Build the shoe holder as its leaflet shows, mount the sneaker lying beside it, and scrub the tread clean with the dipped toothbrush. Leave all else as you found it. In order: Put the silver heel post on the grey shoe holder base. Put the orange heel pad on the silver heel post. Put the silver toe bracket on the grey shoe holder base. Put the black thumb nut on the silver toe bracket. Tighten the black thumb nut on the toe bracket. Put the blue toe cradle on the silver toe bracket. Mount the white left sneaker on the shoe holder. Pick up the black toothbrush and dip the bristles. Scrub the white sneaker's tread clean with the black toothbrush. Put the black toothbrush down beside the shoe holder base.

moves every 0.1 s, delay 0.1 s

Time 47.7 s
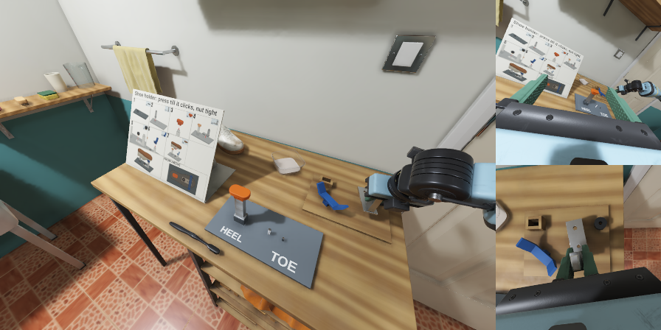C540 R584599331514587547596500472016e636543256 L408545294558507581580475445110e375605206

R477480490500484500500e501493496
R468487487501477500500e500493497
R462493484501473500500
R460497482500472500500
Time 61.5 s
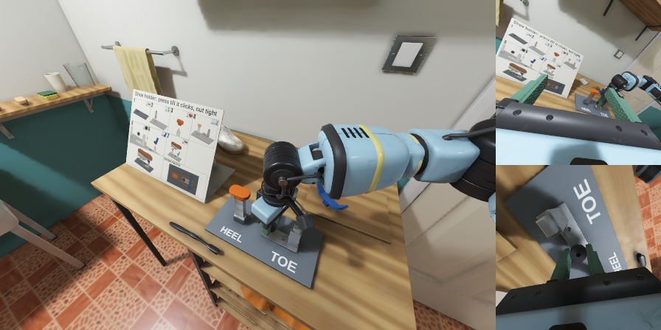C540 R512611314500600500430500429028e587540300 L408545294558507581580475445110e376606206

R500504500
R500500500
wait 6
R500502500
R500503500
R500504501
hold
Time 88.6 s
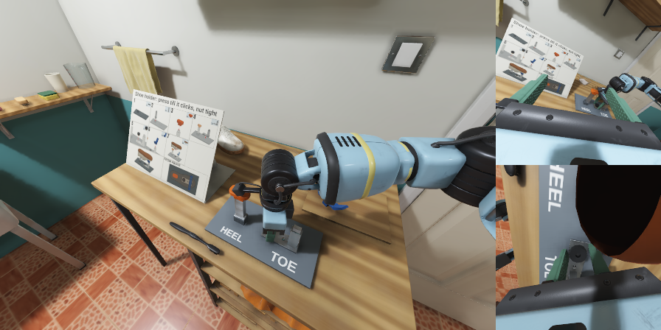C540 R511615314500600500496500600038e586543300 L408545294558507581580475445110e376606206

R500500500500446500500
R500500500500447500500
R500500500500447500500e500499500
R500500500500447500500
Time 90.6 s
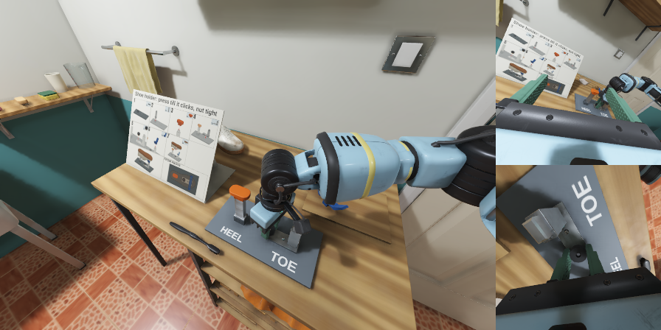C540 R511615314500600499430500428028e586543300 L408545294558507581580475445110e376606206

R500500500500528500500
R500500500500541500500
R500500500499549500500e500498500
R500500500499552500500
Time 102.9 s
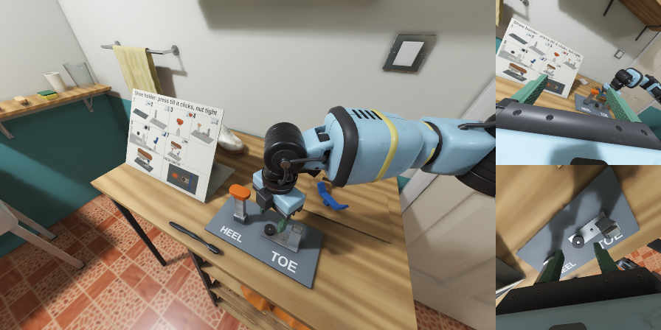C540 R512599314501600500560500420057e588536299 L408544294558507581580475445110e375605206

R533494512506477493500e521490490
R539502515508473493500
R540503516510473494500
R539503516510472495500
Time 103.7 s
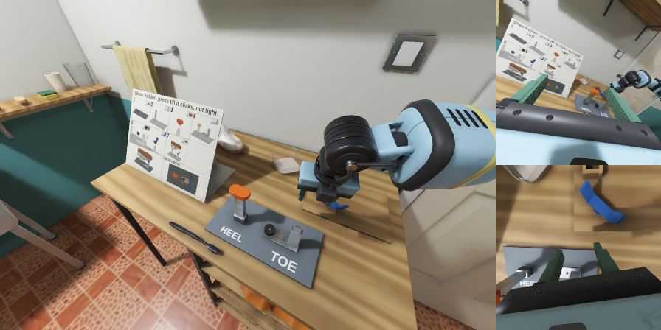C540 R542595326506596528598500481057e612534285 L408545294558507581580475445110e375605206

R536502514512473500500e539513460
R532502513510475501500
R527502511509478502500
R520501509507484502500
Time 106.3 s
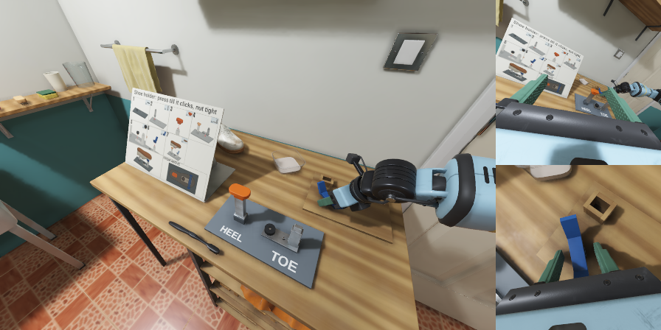C540 R561615341480587546592500540054e629546268 L408544293558507581580475445110e375605206

R500500500500500500460
hold
hold
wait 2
R500493500
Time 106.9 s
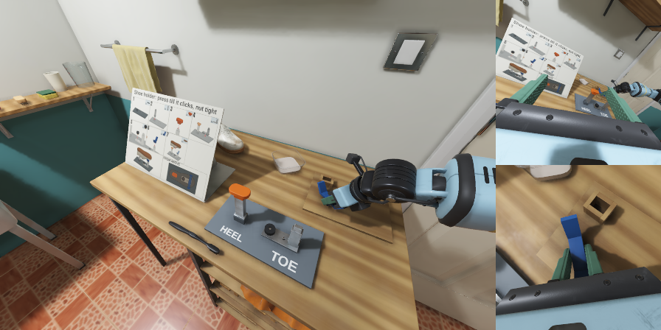C540 R561615341480587546592500540026e629546268 L408544293558507581580475445110e375605206

R500485499
R497478497500502500500
R494474494500505500500
R486472487500510500500
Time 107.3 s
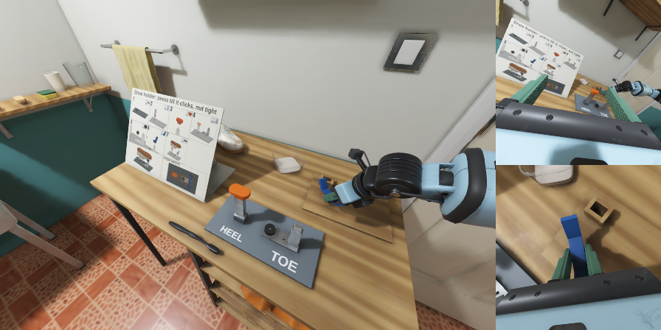C540 R560609340481587546592500538026e629544267 L408544293558507581580475445110e375605206

R479473480499516500500
R473476475499520500500
R471479472499522500500e478484525
R470481470500523500500e471482530
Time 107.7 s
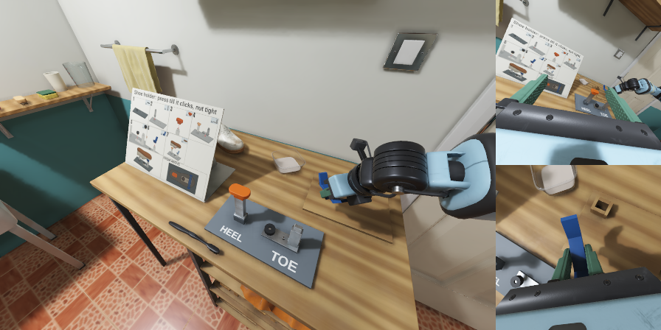C540 R552598333491587549598500517026e626540272 L408544293558507581580475445110e375605206

R469483469500523500500e464483533
R468486468499523499500e456485536
R468488468499524499500e449486536
R470492470499523500500e450487530
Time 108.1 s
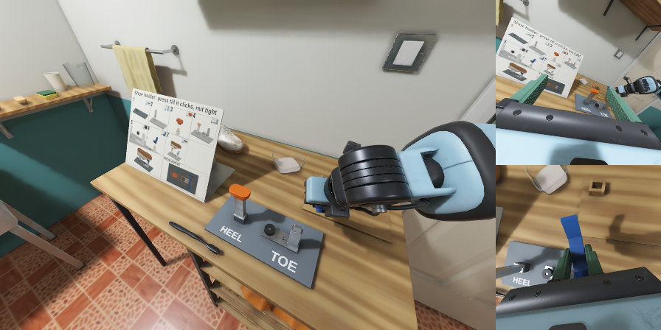C540 R539591320508587549599500483026e611534286 L408544294558507581580475445110e375605206

R474498473499520500500e452491524
R481500480499514500500e464491515
R487499487500509500500e475483507
R495501493500505500500
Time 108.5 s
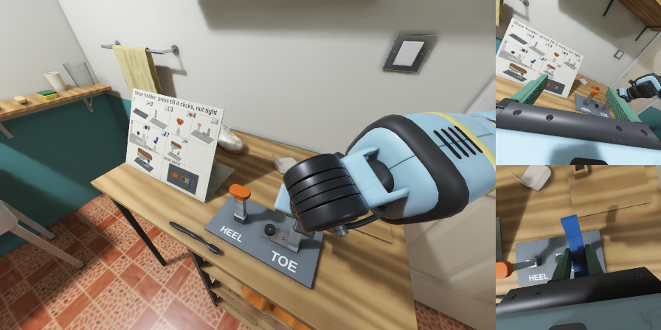C540 R528588309522587545590500456026e592529296 L408544294558507581580475445110e375605206

R498500498
hold
hold
hold
R499505501499501500500
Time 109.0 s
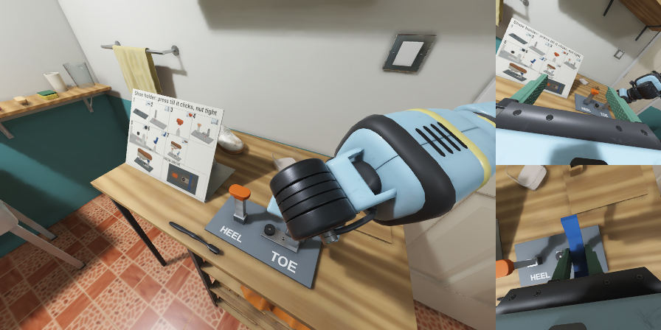C540 R527589307524586544588500452026e588526297 L408544294558507581580475445110e375605206

R499510502
R499512502500501500500
R499510501
R500506500
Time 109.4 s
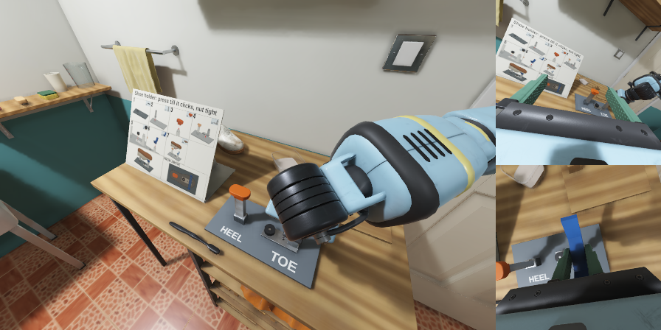C540 R526592307525587543587500451026e587529298 L408544294558507581580475445110e375605206

hold
hold
hold
R500501500
R500504500
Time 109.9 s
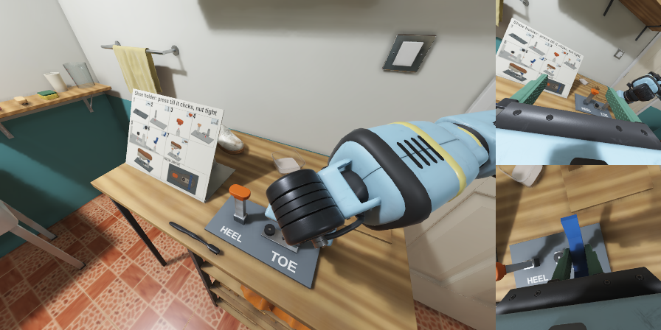C540 R526594307525587543587500451026e587530298 L408544294558507581580475445110e375605206

R500507500
R499508500
R499507500499500501500
R499506500
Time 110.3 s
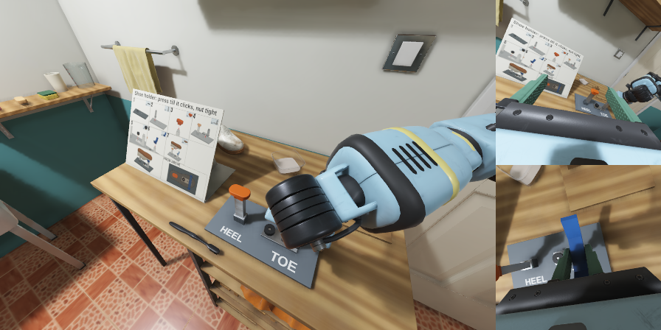C540 R526596308525587543587500451026e587531298 L408544294558507581580475445110e375605206

R499506500
R499508500
R499509500
R499510500
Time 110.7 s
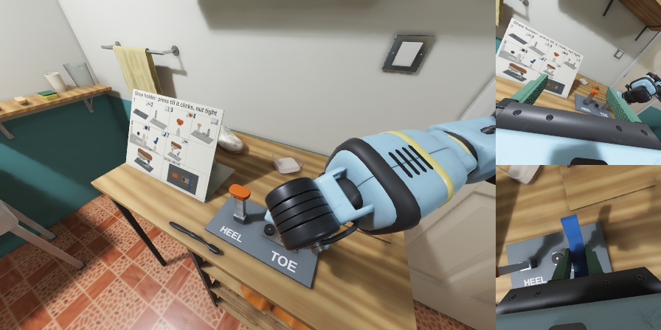C540 R526597308525586544587500451026e587532299 L408544294558507581580475445110e375605206

R499511500
hold
hold
R499512500
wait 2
R499499500
R499497500
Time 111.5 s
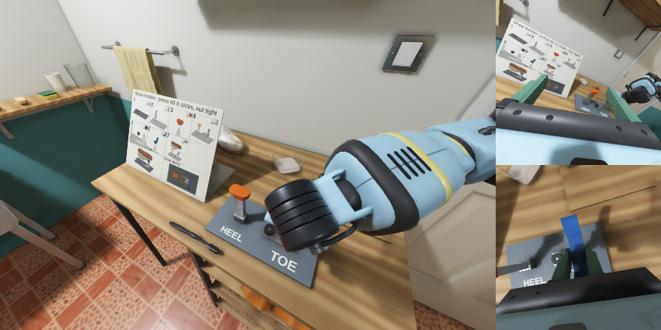C540 R526597308525586544587500451026e586532299 L408545294558507581580475445110e375605206

hold
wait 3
R500500500500500500500
hold
hold
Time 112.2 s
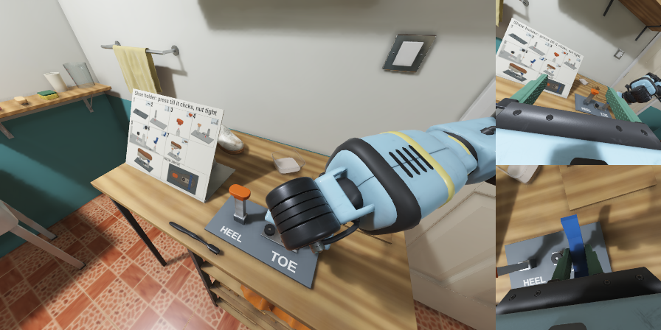C540 R526597308525587543587499451026e587532299 L408544294558507581580475445110e375605206

hold
R500500500500500500517
hold
hold
hold
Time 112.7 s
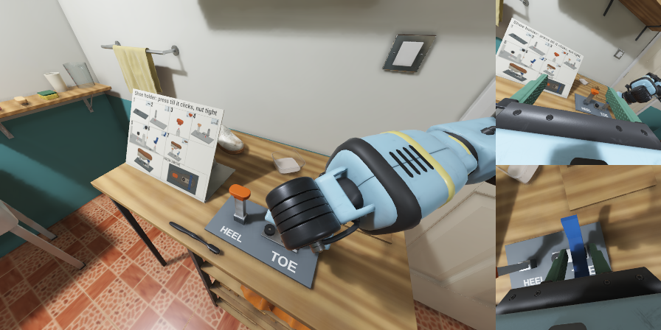C540 R526597308525587543587500451043e587532299 L408544294558507581580475445110e375605206

R499497499
R498488497
R498478495500500501540
R500469494500498501540e504475492
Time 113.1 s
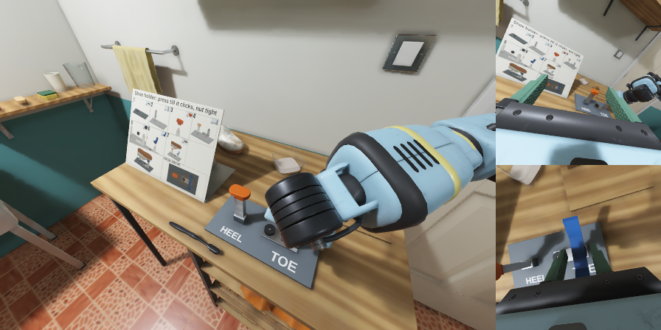C540 R526593307525587543587500451044e587531298 L408544294558507581580475445110e375605206

R508467500500495500540e514466485
R523476512501490499540e536481479
R537488523501486500500e554500472
R544495528501485500500
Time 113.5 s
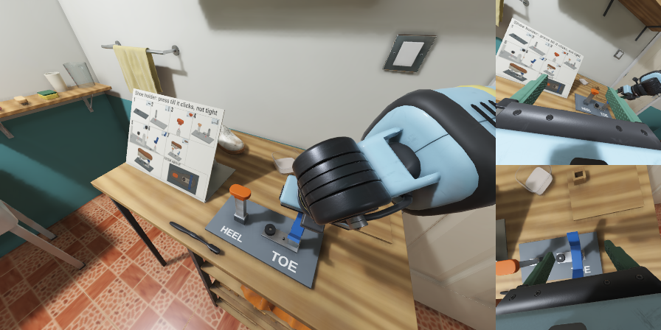C540 R533582309520586546592500461101e595521292 L408544294558507581580475445110e376605206

R544496529502484500500
R543496529502484499500
R543496529502484499500
R544497529502484500500
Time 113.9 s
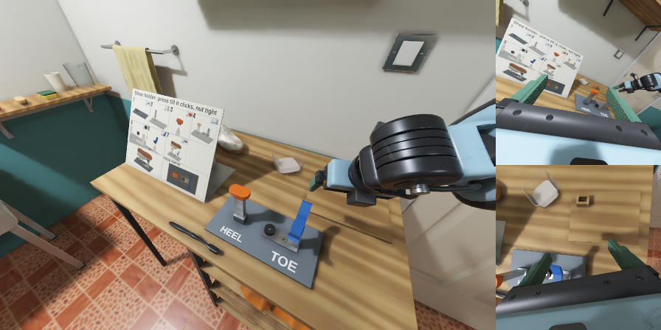C540 R551580322509586551599500483105e619527277 L408544294558507581580475445110e375605206

R544497528502484500500
R544496528502484500500
R543496528502484500500
R543496528502484500500
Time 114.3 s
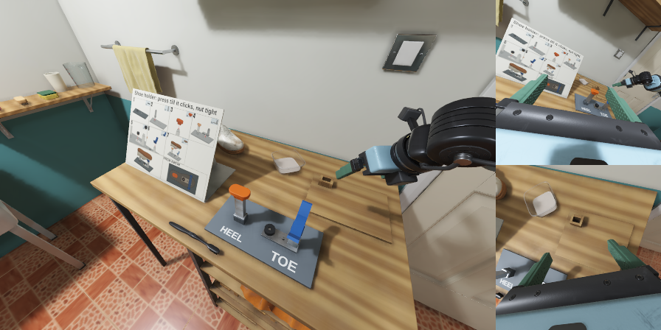C540 R570579334495585553600501507105e633536260 L408544294558507581580475445110e375605206

R542496527502484500500
R543496527502484500500
R542497527502484500500e502501494
R540497526502485499500e500498499
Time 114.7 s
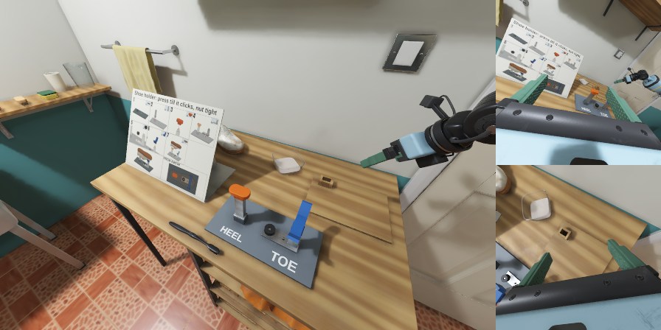C540 R589577346482584552595501531105e638540251 L408544294558507581580475445110e375605206

R535496522502487499500
R525498516501490500500
R515499510501494500500
R507499504
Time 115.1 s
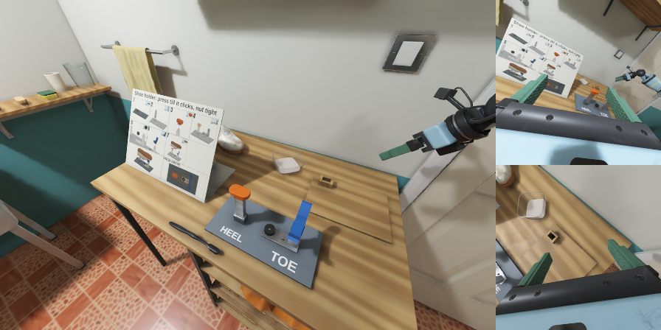C540 R602577354473583549588501547105e637540253 L408544294558507581580475445110e375605206

hold
R500500500
hold
B501501501
B503504503
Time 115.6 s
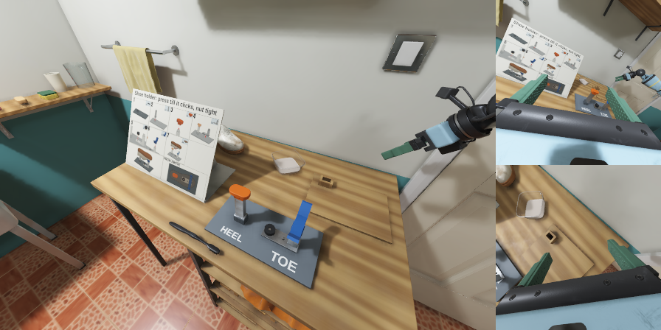C540 R603576355473583549588501548105e637540253 L408544294558507581580475445110e375605206

B507508506
B512513510
B516519514
B520524517
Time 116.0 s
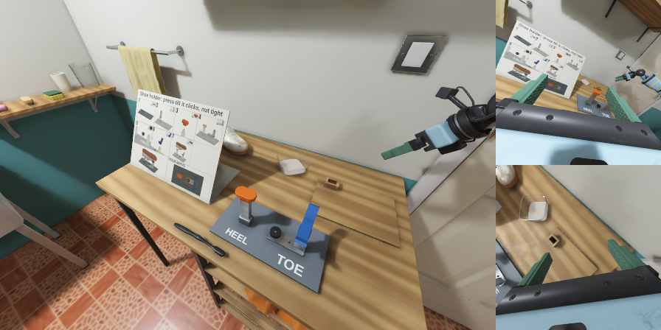C540 R603577355473583549588501548105e637540254 L408544294558507581580475445110e375605206

B523527520
B526530523
B528533525
B530535526
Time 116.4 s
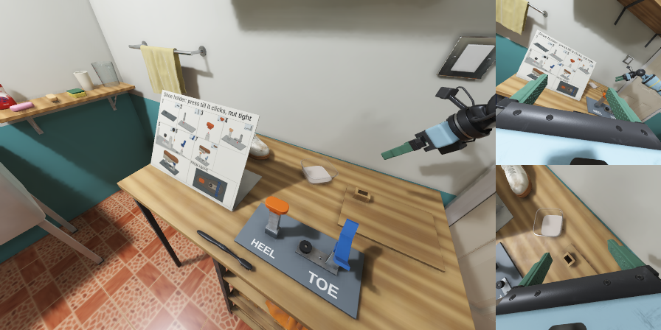C540 R603577355473583549588501548105e637540253 L408544294558507581580475445110e375605206

B531537527
B532538528
B532538529
B531537528
